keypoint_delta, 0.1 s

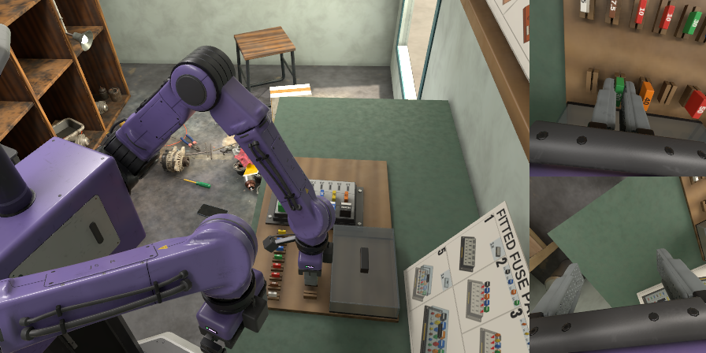R -80 612 299, 0 100 0, 48 0 88, 94. L 46 862 560, 0 100 -1, 15 1 99, 12. Base. Camera 905, -5 69 72, 100 7 0

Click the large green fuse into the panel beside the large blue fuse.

R500500500 L500500500498500488502500512 B500500500
